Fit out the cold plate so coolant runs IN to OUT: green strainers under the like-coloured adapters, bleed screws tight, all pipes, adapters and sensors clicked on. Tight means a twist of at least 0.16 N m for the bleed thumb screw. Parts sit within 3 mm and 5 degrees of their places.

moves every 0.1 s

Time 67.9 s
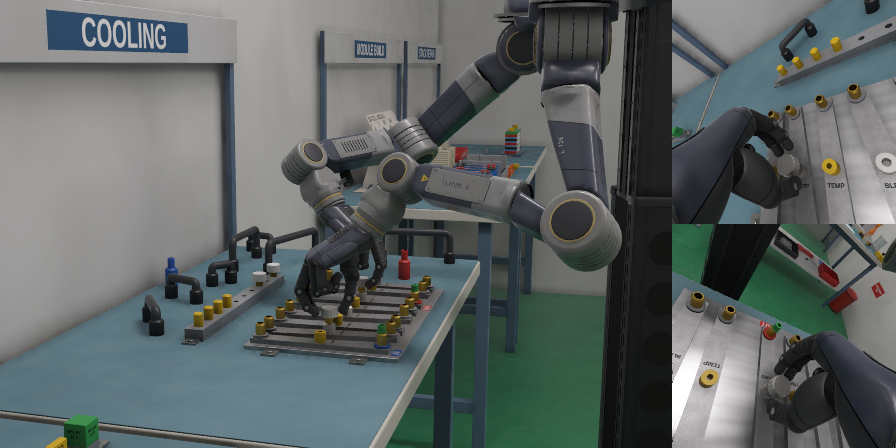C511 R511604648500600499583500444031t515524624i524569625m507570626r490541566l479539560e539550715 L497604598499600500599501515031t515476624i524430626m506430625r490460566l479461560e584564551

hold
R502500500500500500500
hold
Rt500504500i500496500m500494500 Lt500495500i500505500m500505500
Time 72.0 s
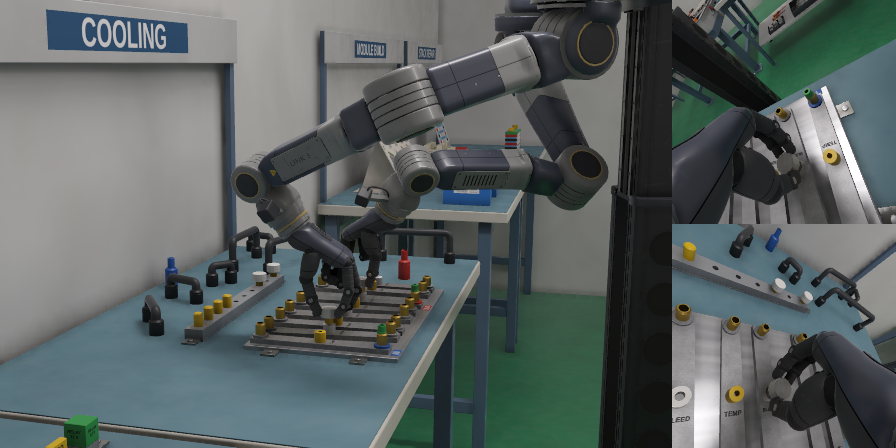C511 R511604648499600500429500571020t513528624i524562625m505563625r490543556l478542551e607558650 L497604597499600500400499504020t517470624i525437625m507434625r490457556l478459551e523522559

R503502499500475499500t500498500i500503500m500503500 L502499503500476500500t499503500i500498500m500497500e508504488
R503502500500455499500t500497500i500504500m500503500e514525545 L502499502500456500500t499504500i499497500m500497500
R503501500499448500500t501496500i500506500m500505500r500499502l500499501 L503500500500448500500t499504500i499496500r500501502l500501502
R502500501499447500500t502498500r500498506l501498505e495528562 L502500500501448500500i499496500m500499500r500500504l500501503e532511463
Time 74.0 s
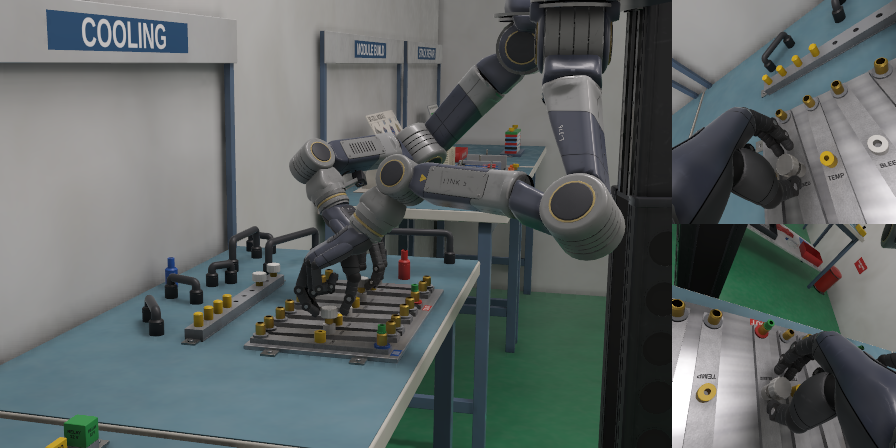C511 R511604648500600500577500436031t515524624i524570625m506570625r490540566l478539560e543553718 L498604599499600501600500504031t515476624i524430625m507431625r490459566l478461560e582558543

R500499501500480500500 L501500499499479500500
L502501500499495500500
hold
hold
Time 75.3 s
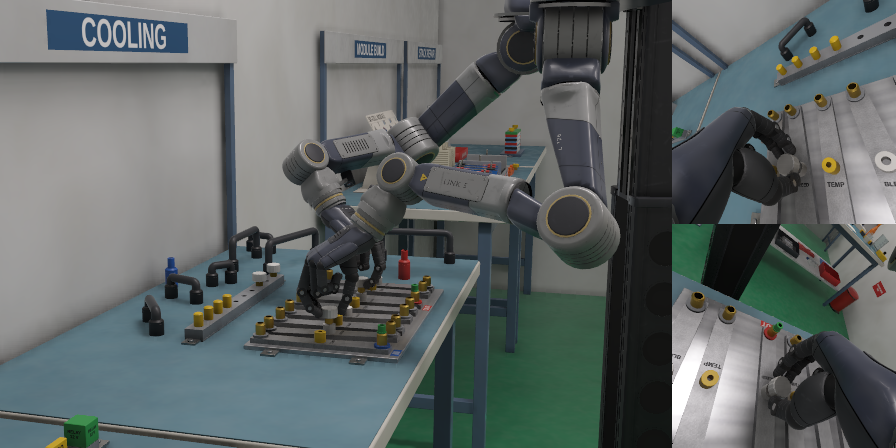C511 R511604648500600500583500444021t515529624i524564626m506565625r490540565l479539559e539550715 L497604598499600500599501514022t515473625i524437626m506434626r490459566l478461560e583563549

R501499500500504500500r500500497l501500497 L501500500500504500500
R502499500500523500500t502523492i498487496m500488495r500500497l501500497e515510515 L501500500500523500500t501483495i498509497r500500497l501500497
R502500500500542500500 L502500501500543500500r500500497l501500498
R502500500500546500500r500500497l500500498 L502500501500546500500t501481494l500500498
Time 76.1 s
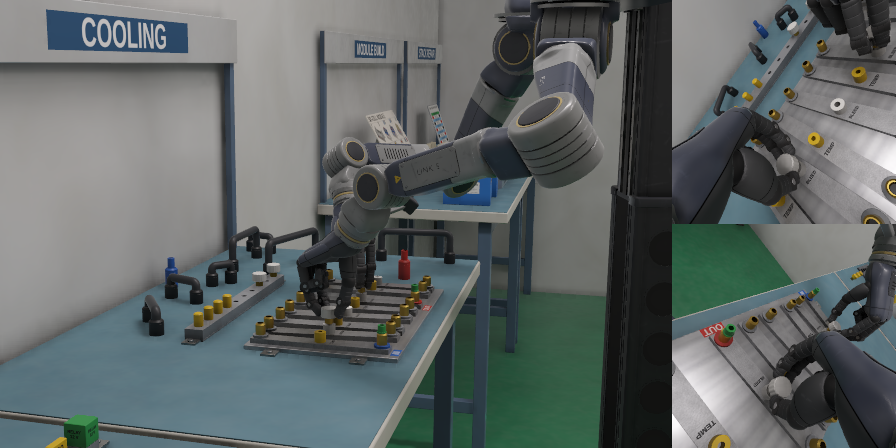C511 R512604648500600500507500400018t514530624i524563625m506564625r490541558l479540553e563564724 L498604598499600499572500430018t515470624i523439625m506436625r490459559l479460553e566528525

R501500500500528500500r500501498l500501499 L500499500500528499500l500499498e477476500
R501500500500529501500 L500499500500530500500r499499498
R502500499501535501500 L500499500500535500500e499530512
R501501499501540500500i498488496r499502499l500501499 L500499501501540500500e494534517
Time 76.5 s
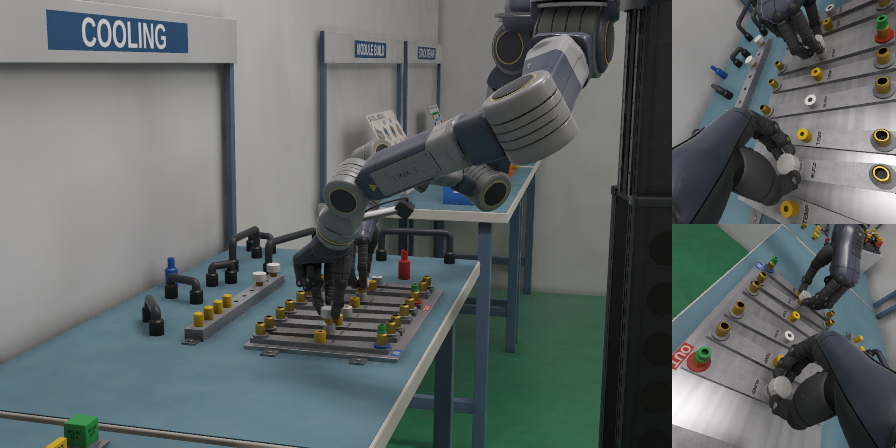C511 R512604648500600500460500408018t514530624i524563625m506564625r490541556l478541552e580571717 L498604598500600499533499405018t517471624i524438625m506437625r490458556l478459551e560527527

R501501499500537500500e542514461 L501499501501538500500t499476492r500499499l500499499
R501500499500531500500 L500499501500532500500
R500499499500527500500e537503444 L500499501500528500500
R501500500500526500500t506525492e533498448 L500499501500527500500
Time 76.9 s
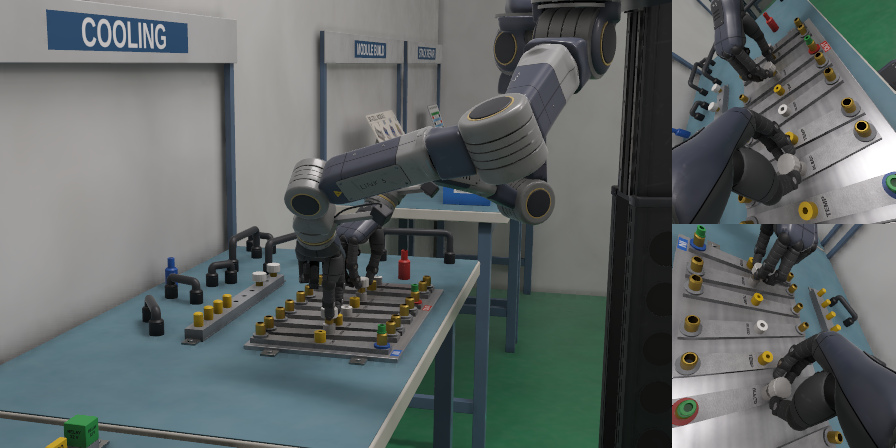C511 R511604648500600500421500439018t514529624i523562625m506563625r490543556l478542551e598576696 L498604598499600500483499401018t517471624i524438625m506437625r490457556l478458551e552531533

R502500500500530500500 L500499501500531499500t498475491
R502501500501540500500 L500499501499541499500e463493527
R502501499501549499500 L500499502499549500500
R502501499501550499500e516477440 L500499502500551500500e461489536
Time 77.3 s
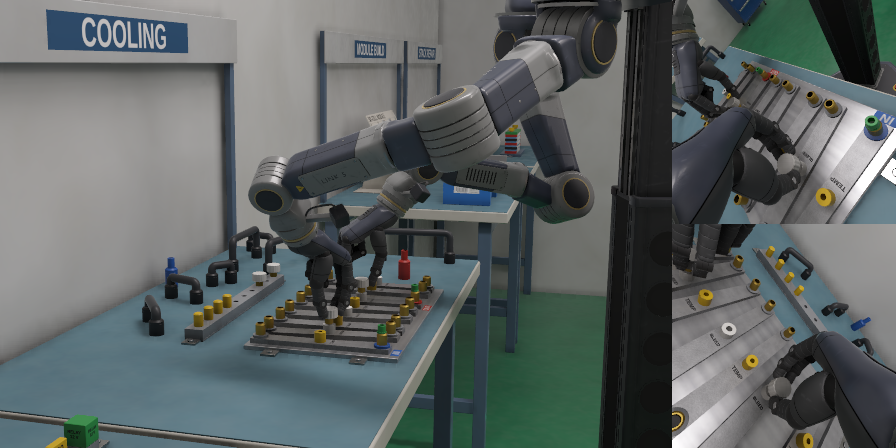C511 R511604648500600500400500494018t514529624i524562625m506563625r490543556l478542551e610570674 L498604597499600500431499428018t517470624i524438625m506437625r490457556l478458551e537528543

R501501499501550500500e505476446 L500499502500552500500e464486537
R501501499501552500500 L500499502499553500500e468485538
R501501499500548500500 L500499503499549499500t497476491
R501500499500529501500 L500499503499530499500
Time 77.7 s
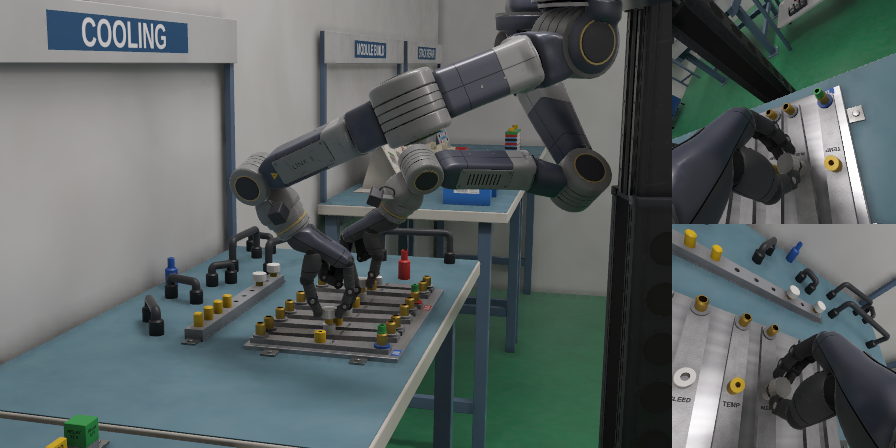C511 R511604648500600499423501564018t514529624i524562625m506563625r490543556l478542551e608558651 L497604597499600500400499496018t516470624i524438625m506436625r490457556l478458551e524522558

hold
L502499503
hold
Rt505518494i499493498m500492497 Lt498484495i499509497m500509497
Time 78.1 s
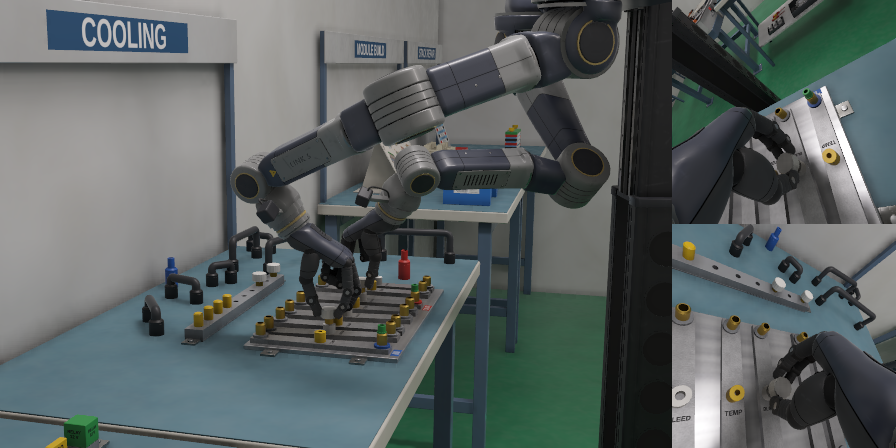C511 R511604648499600499430500571018t513529624i523562625m506563625r490543556l478542551e607557649 L497604597499600500400500504018t515469624i524437625m506435625r490457556l478458551e524522560

Rt501505499i500498499m500498499 Lt499495499i500503499m500503499
Rt500499500i500501500m500501500 Lt500501500i500499500m500499500
R501500499501498499500t500498500i500502500m500502500 L502499503500499500500t500502500i499498500m500498500
R502501499500492499500t501497500i500504500m500503500 L502500502500494500500t499503500i499497500m500497500
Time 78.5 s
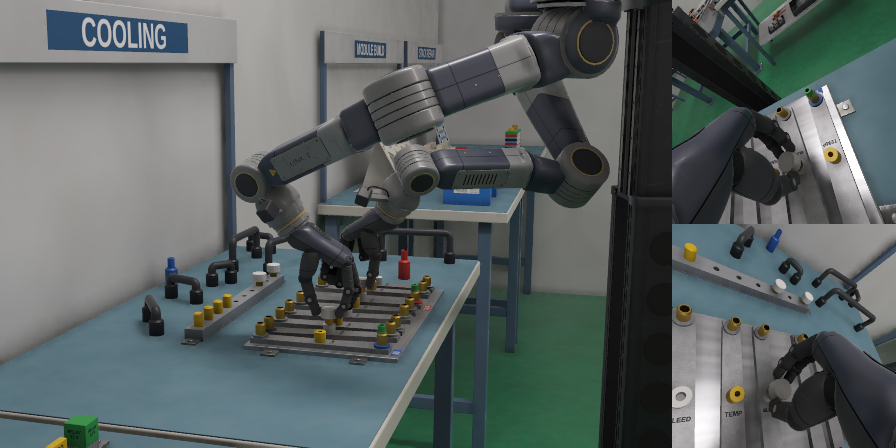C511 R511604648499600500428500569023t513526624i524564625m506566625r490543556l478542551e607557649 L497604598499600500400499503023t515471624i525434626m506433626r490457555l478458551e524522560

R503503500500473499500t501497500i500505500m500504500e511516525 L503500501500474500500t500504500i499496500m500496500e509504485
R504503501500455499500t501497500i500504500m500504500r500499502l500499501 L504500501500455500500t500504500i499496499r500501502l500501501
R503500501500448500500t501498500i500503500r500498506l501498505e507529554 L503499500500448500500t500503500m500499499r500502506l501502505e527511465
R502499501500447500500r500499505l500498504 L502499500500447500500i500499500r500501505l501503505
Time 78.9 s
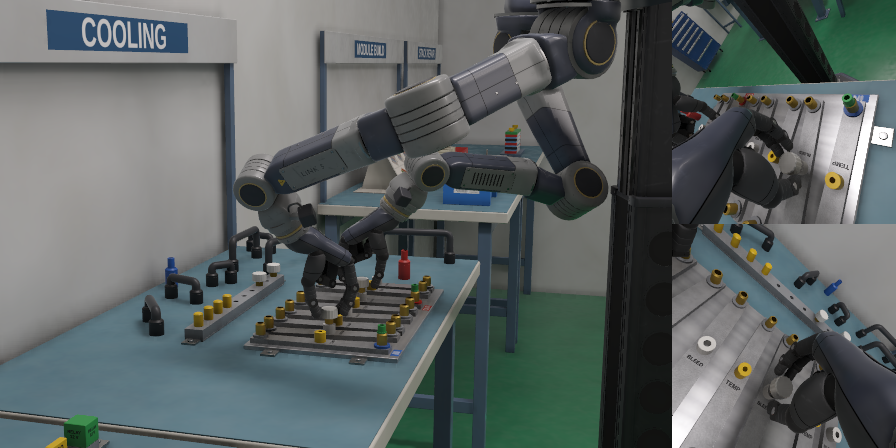C511 R511605648500600500401500511031t514523624i524569625m506570625r490541560l478540554e612566665 L497604598499600499419499441031t515475624i523430625m506430625r490459559l478460554e531525549

R501499501500448500500t501500500r500497504l501498506 L502499500501448500500r500501507l501501506e536510464
R501499501499448500500r500498504 L502500500501449500500
R501500501499448500500l501500504 L502500501500449500500r500501504l500500503e543508469
R502500502499450500500e451506570 L501499501500450500500r500500502
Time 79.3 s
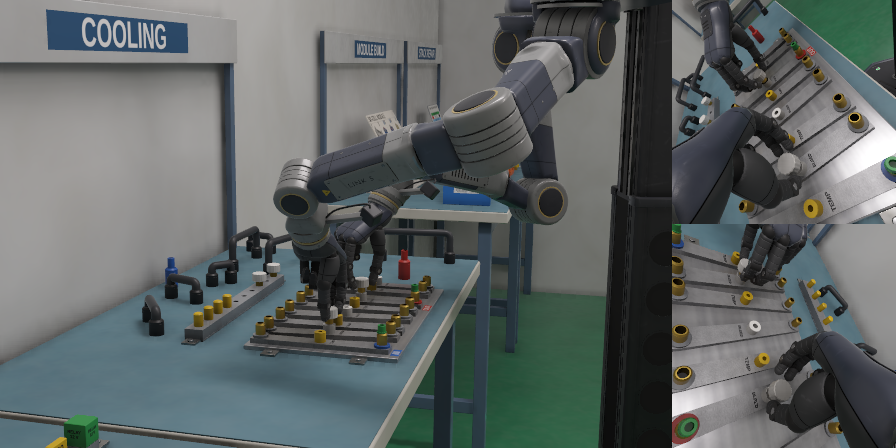C511 R511604647499600500416499445031t515523624i524569625m506570625r490539564l479539559e600575693 L498604598499600499475499403031t515476624i524430626m506430625r490460565l479461558e548529534

R503501503500453499500r500501501l500500501e446496566 L501499501501453500500
R502502503500457499500r500501501 L501499501501457501500
R501501502500460499500r500501501 L501499501500460501500e519488486
R501501503500464498500 L501499501500464500500e512490491
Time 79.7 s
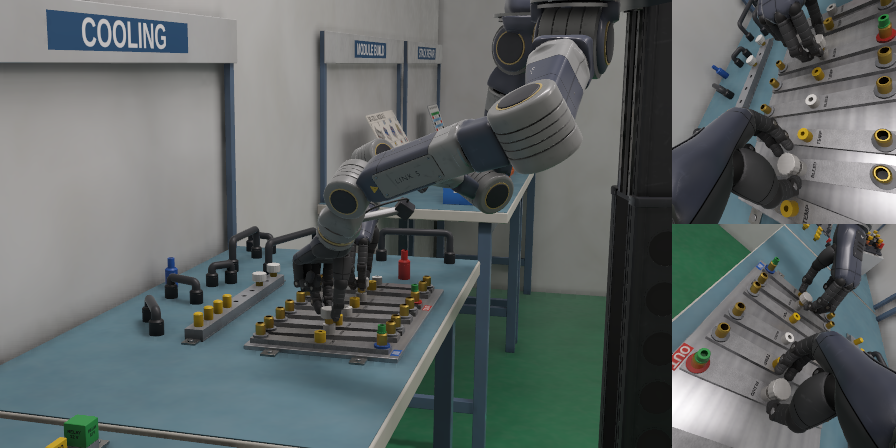C511 R511604647499600500468500405031t515523624i524569625m506570625r490540565l478539560e578571717 L498604598499600499540499408031t515476624i524430626m506430625r490460566l478461559e561527526

R501501503500467499500r500500501 L502500502501467500500e516507497
R501501502500469499500 L502500502501468500500
R502500502500468499500 L501499501500467500500e527536509
R501499502499465500500 L500499500500465500500
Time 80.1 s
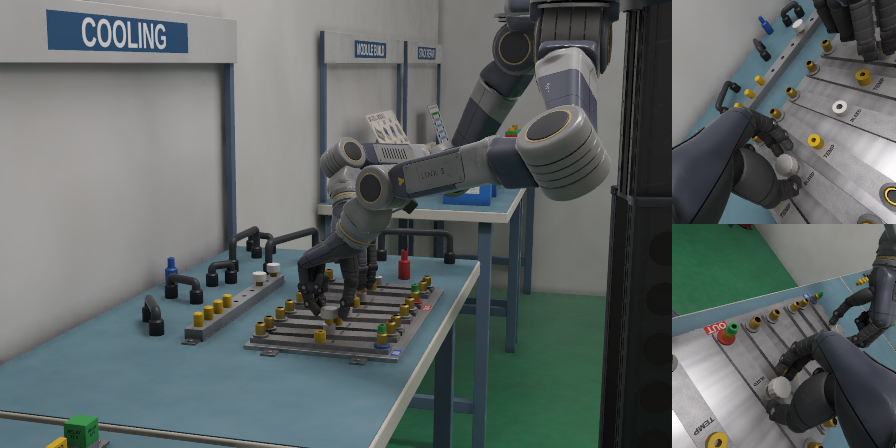C511 R512605648500600500524500403031t515523624i524569625m506570625r490540566l478539560e560563723 L498604599500600500582500443031t515476624i524430626m506430625r490460566l478461559e571535527

R501500501499463500500 L499499500500463500500
R500500501500458500500 L499500500499457500500
R500500501500452500500e452469479 L499500499499450500500
R500499501500462500500 L500499499499460501500
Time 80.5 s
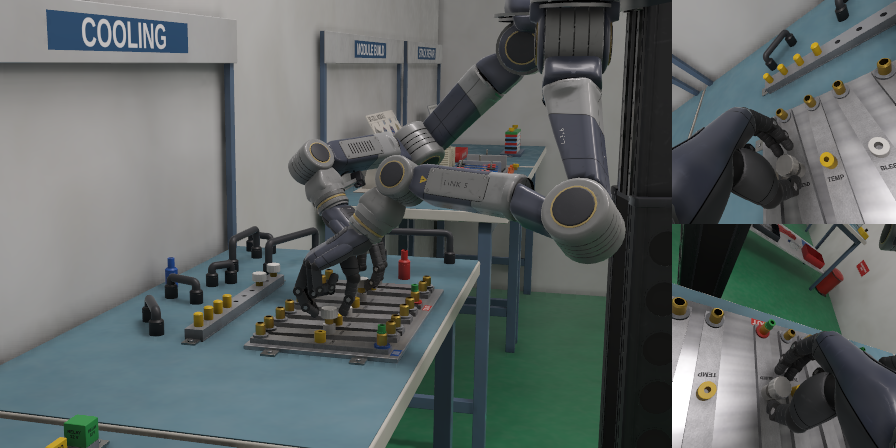C511 R511605648500600500578500438031t515523624i524569625m506570625r490540566l478539560e542552718 L497604599499600501600501506031t515476624i524430626m506430625r490460566l478461559e583559545

R500499501500482500500 L502500499499481500500
hold
L502500500499500500500
hold
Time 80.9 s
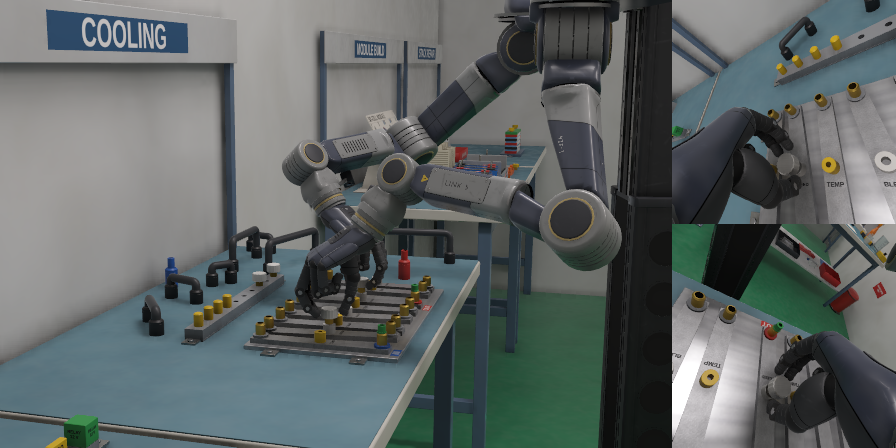C511 R511605648500600500583500445031t515523624i524569625m506570625r490540566l478539560e538549715 L498604598499600500599501515031t515476624i524430626m506430625r490460566l478461559e584564550

Rt500501500m500499500 Li500501500
Rt500505500i500496501m500495500 Lt500496500i500506500m500504500
hold
Rt500505500i500495500m500495500 Lt500496500i500506499m500504500
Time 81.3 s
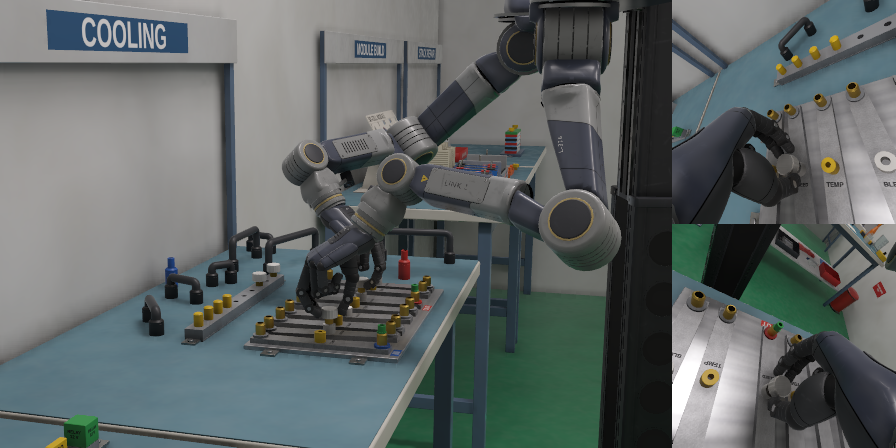C511 R511605648500600500583500444024t515527624i524566626m506566626r490540566l478539560e538549715 L498604598499600500599501515023t515473624i524435626m506433625r490460566l478461559e584564550

Rt500504500i500493500 Lt500496500i500506499m500504500
Rt500501499i500497499m500499499 Lt500501500i500505500m500499500
Rt501511497i499494498m500495498r500500498l501500499 Lt500495498i499502499m500502499
Rt502520494i498490497m500491496r500500497l501500497 Lt501485496i499506498m500506498r500500497l501500498
Rt502518495i498491497r500500497 Lt502478493i498509496m500510496
R501499501500515500500i498490497m499491497r500500497l501500497 L501499500500515500500t501484496i499507498m500507498r500500497l501499497
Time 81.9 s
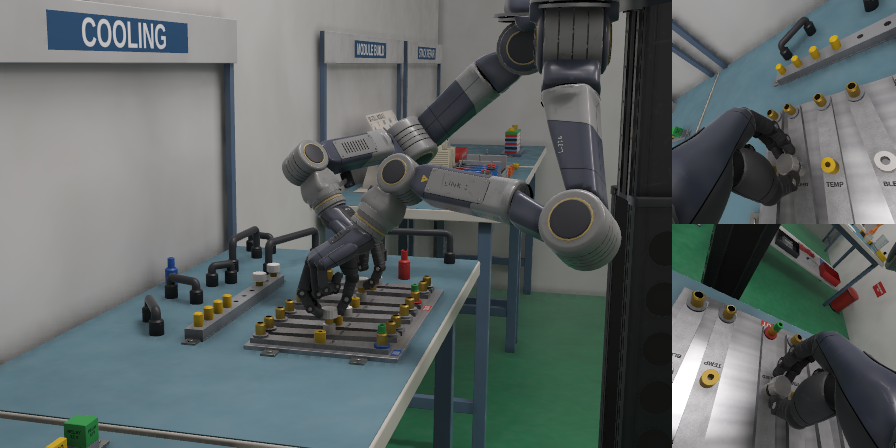C511 R511605648500600500583500444020t515530624i524564626m507565625r490540563l479539557e538549715 L498604598499600500599501514019t516470624i524438625m506435625r490460564l479461558e584564550

R502500501500537500500r500500497l501500497e528518523 L501500500500537500500t501484495i499508497m499508497r500500497
R502499500500546500500r500500497 L502500500500546500500t501482495i499508498l500500498
R501499500500543500500t503518494i499490497r500500497l500500498 L502500501500544500500t501480493i498509497m500509496r500500497l500500498
R501500500500539500500t504521493i499489497m500490496r500501497l500500498 L501500501500540500500t501477492i498511497m500511496l500500498
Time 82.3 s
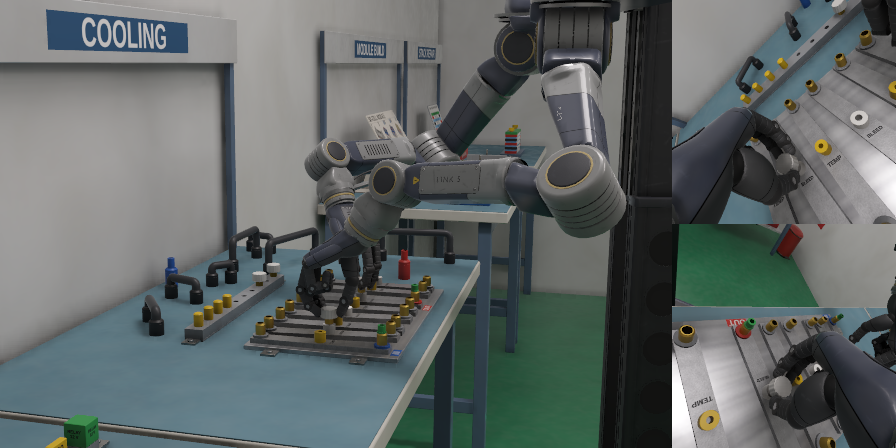C511 R512605648500600500537500407019t514529624i524563625m506564625r490540560l479539554e553558724 L498604598500600499590500456018t516470624i524438625m506435624r490460561l479460555e577545531

R501500500500535500500t504520493l500501498 L501500501500536500500r500499497l500499498
R501500500500532500500t504517495i498491497m500492497r500501498 L500499500500532500500l500499498
R501500500500530500500t504519494i498490497m500491497r500501498l500501499e532515496 L500499500500530500500r500499498l500499498
R502500500500530500500t504522492i498489496m500490496l500501499 L499500500500530500500e485495504
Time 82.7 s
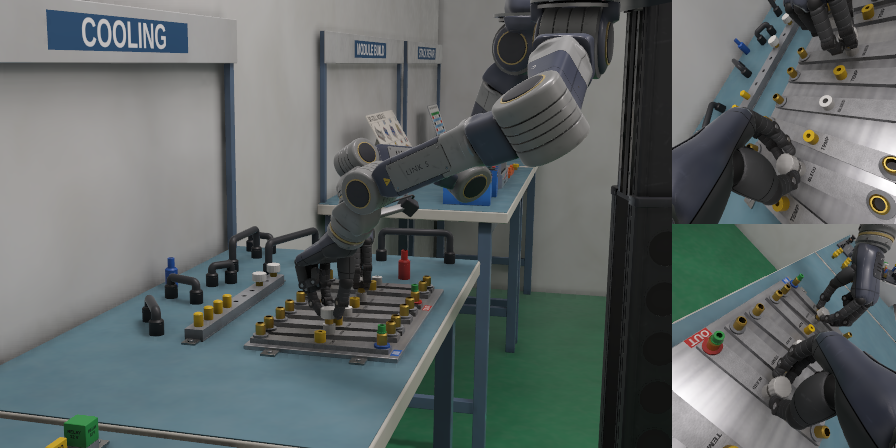C511 R511605648500600500488500401019t514529624i524563625m506564625r490541557l479540552e569567723 L498604598500600499558499418018t516470624i524439625m506436625r490459558l478459552e561523525

R502500500500534500500t504521493i498490496m500491496r499501499 L499500500500534500500r500499498l500499499e497525511
R502501499500539500500t504517495i498491497m500492497r499501499l500501499 L500499500501540500500e494533517
R502501499501541500500t505521493i498490497m500490496r500502499e547516459 L500499501501542500500
R501501499501541500500t505523492i498488497m500489496e536509467 L500500501500542500500t499476491i498511496r499499499
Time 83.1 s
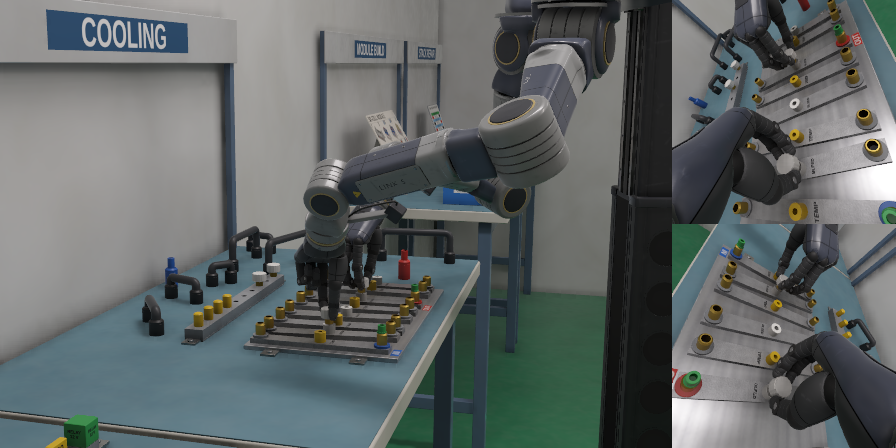C511 R512605648500600500436500423019t513530624i524563625m506564625r490542556l478541551e588574711 L498604598499600500505500400018t517470624i524439625m506436625r490458556l478458551e557532530

R501500499501541500500t506525491i497488496m500488495 L500499501500542500500
R501500499500543500500 L499499502500544499500
R501500500500547500500m499489495 L499500502499547499500e458492531
R501500499500550500500i498489496 L500499502499551500500
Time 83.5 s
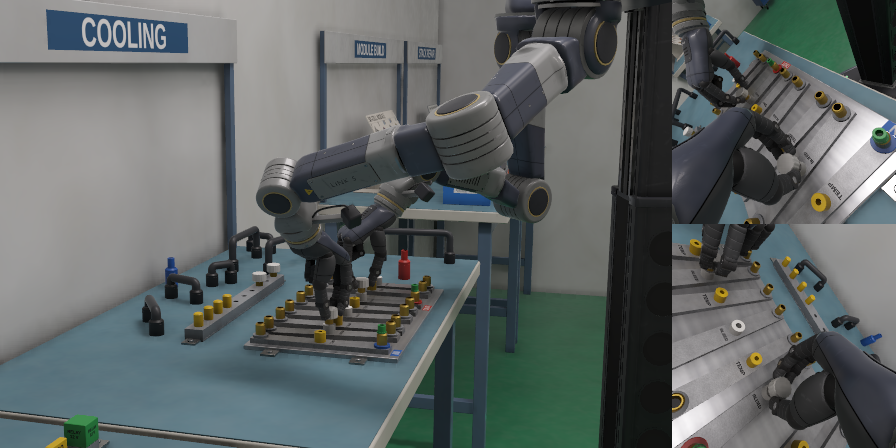C511 R511605648500600500402500479018t514529624i523562625m506563625r490543556l478541551e595575702 L498604597500600500442499418018t517470624i524439625m506436625r490457556l478458551e541530541

R501501499500553500500e523494425 L500499502500554500500e460488538
R502501500501554500500 L500500503500555500500e462483540
R501501500501555499500 L500500503499555500500t498477491
R501500499501542500500e497477440 L500499503499543499500e480490529
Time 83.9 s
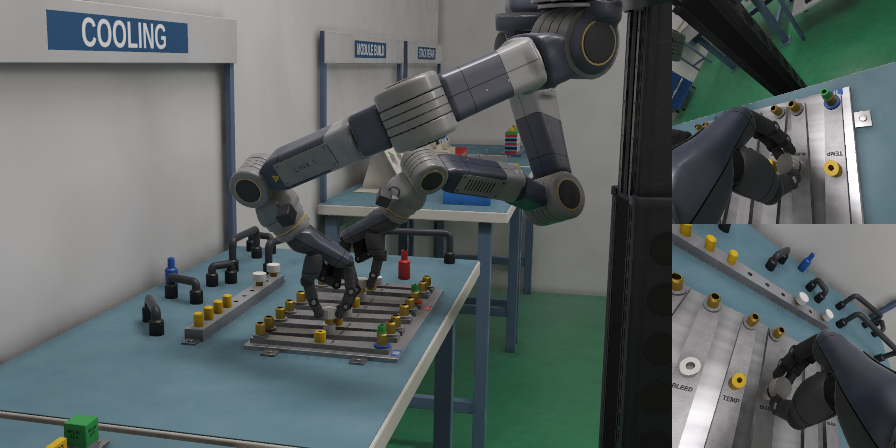C511 R511605648500600499418501557018t513529624i523562625m506563625r490543556l478541551e603569668 L497604597499600500401499486017t517470624i524438625m506436625r490457556l478458551e526524556

R501500499501520500500 L501499503499521499500
hold
Rt508526490
Lt497478492
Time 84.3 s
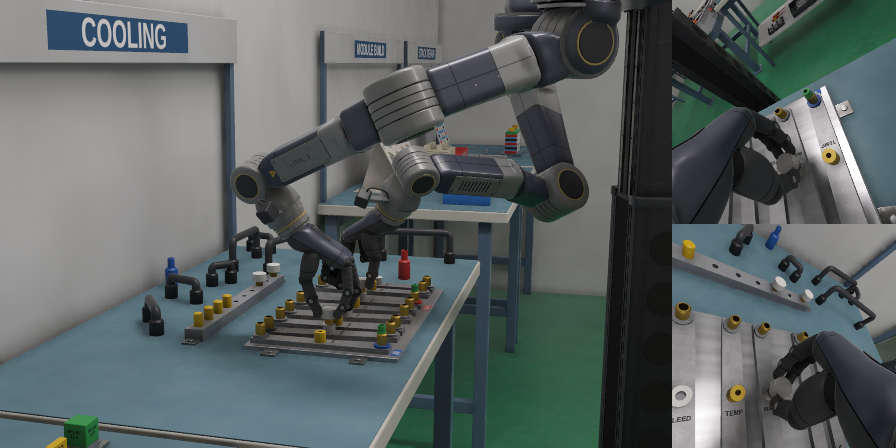C511 R511605648500600500430500571018t513529624i523562625m506563625r490543556l478541551e601567662 L497604597500600500400500504017t517469624i524438625m506435625r490457556l478458551e524522560

Rt504513496i499494498m500495498 Lt498489497i499506498m500506498
Rt499500500i500499500m500499500 Lt501500500i500500501m500501500
R501500500500498500500t500498500i500501500m500501500 Lt500501500i500498500m500499500
Rt500498500i500503500m500503500 L502500503500499500500t500502500i500498500m500497500
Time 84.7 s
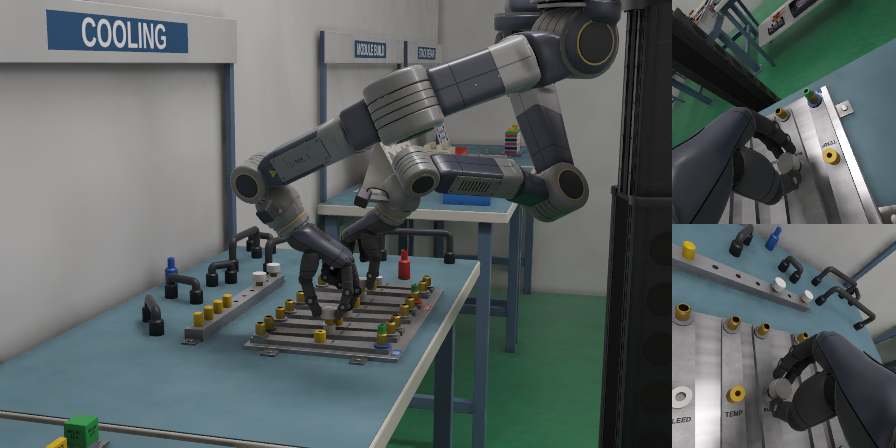C511 R511605648499600500430500571021t512527624i523563625m505564625r490543556l478541551e601567662 L497604597500600500400500505020t518471624i525436626m506434625r490457556l478458551e523522560

R503501500500485499500t501498500i500504500m500504500 L502500502500486500500t499503499i500497499m500497499
R503502500500464499500t501497500i500506500m500505500r500499502l500499501e504519546 L503500501500465500500t499504500i499497500m500496500e514508479
R503502501500450500500t502497500r500497503l501497503 L503500501500450500500i499498499m500499500
R502500502500446500500t502499500m501502500r500498506l501498505 L503499501500446500500i499497500r500501501l500501501e530511463
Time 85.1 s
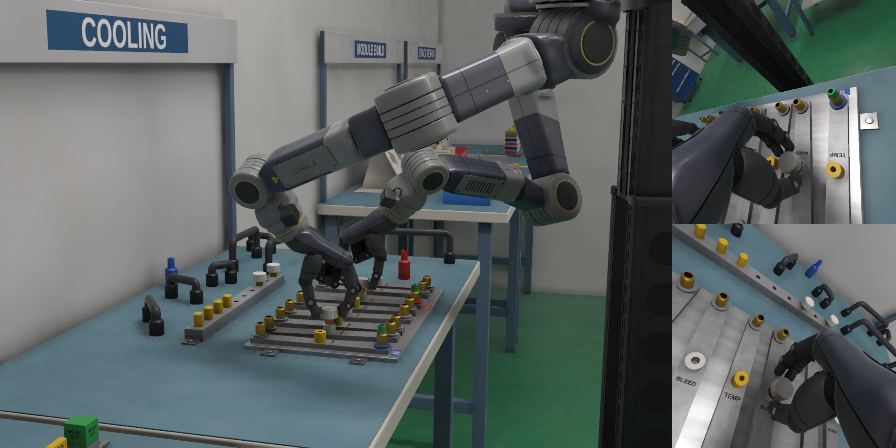C511 R511605647500600500409500542029t513524624i523568625m505569625r490542557l478541551e602573679 L497604598499600500405499470028t517474624i524433626m506430625r490457556l478458551e529525552

R502499501500445500500r500499504 L502499500500446500500t499501500i500498500r501503503l500500503
R502500501500444499500e474501569 L501499500500446500500r500502506l500501504e541511463
R503501502500445499500t501500500r500500502l500500502 L502500500500446500500t499501500m500499500r500501504
R503501502499447499500 L502500500500447500500r500500503l501503504e546507470
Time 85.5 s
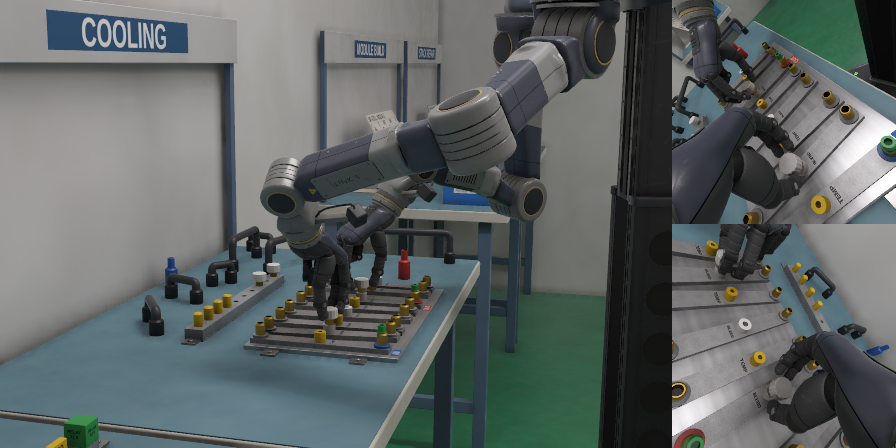C511 R511605648500600501408501461031t514524624i523569625m506570625r490541561l479539556e592575709 L497604598500600499458499409030t516475624i524430625m506431625r490460560l478459554e547530536

R501500501499450500500r500500502l500500502e459485544 L502499501501450501500r500500502l501502503
R500499501499454500500r500500502l500500502 L501499501500455501500t499500500r500500502l501501503
R500499502499458500500 L501500501500459500500r500500502e521491486
R500499503499462499500r500500502l500500502 L501500501501462500500r500500502l500500502e515490489
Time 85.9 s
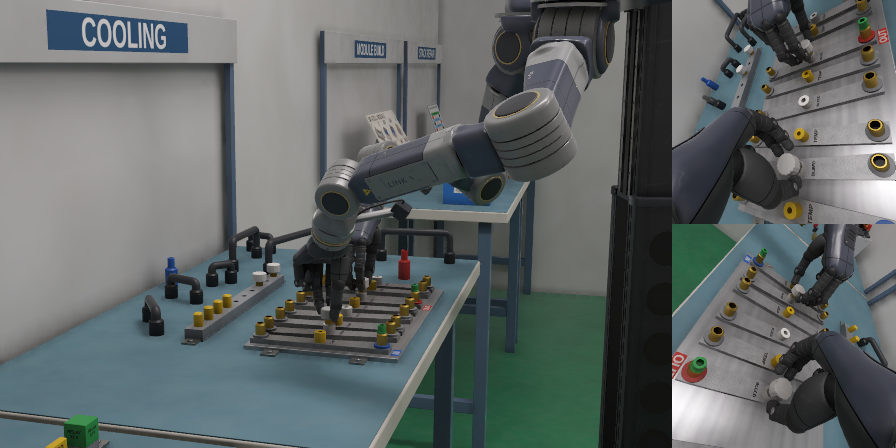C511 R512605647499600501457500410031t515524624i523569625m506570625r490541564l478539558e573566726 L498605598500600499529499404031t515476624i524430625m506430625r490460563l479461558e561528527

R500500502499466499500 L501499501501465500500r500500502e519505495
R501500501500468500500 L502499502501467500500r500500502e522520501
R501500501500467500500 L502499502500467501500
R501499501500464500500 L501500501500465501500
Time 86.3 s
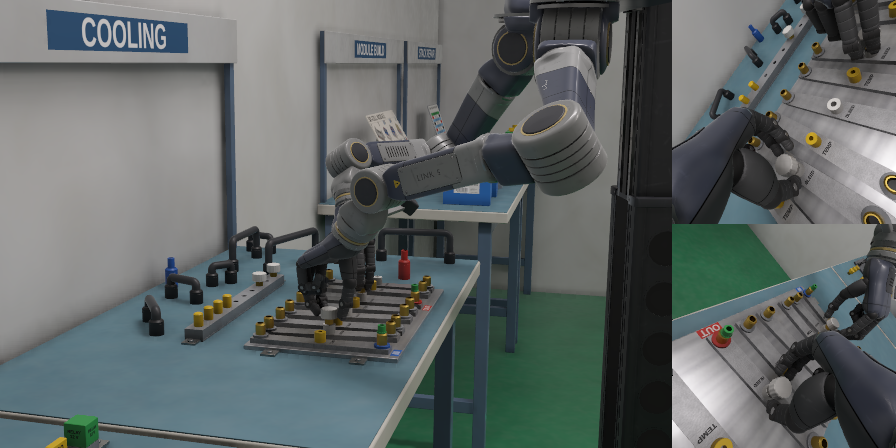C511 R512605648500600501515501401031t515524624i523569625m506570625r490541566l478539560e556558729 L498605599500600500577500436031t515476624i524430625m506430625r490460566l478461560e571536527

R500499501499462500500 L499499500500462500500
R500499501499458500500 L499499499499457500500
R500499501500452500500 L499499499499450500500
R500499501500459500500 L500500499499458500500
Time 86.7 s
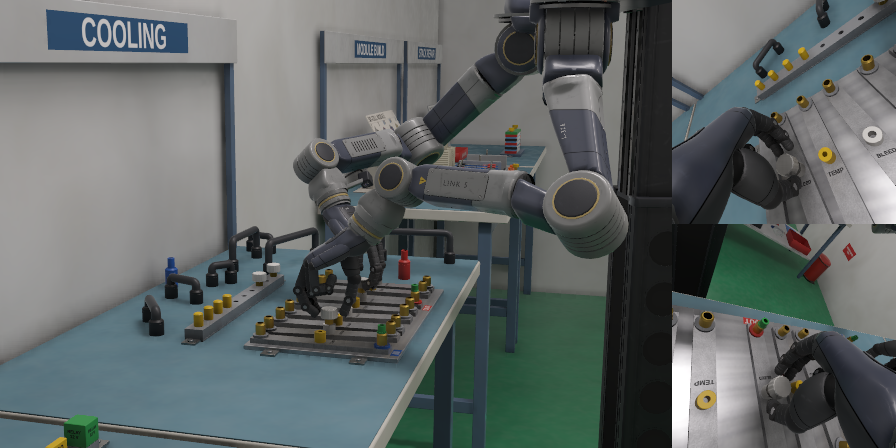C511 R511605648500600500572500430031t515524624i523569625m506570625r490541566l478539560e540549721 L498604599500600501600500496031t515476624i524430625m506430625r490460566l478461560e583560545

R501499500500480500500 L501500499499479500500
hold
R501500501500500500500
R501500501
